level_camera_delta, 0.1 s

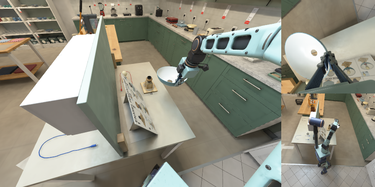R 242 412 474, -3 96 27, 11 27 -96, 2. Base. Head 48 47. Camera 670, 0 73 68, 100 0 0

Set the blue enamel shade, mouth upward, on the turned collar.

R467502543502486501498 B500500500 E500500
